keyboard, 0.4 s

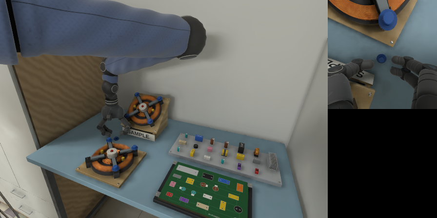R -248 556 831, 0 100 0, -100 0 4, 40, tips 0 -32 159, 15 30 160, -15 31 160. Base. Camera 583, 1 44 90, 100 -1 0

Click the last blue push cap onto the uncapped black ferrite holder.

> d3 f15 s2 x1
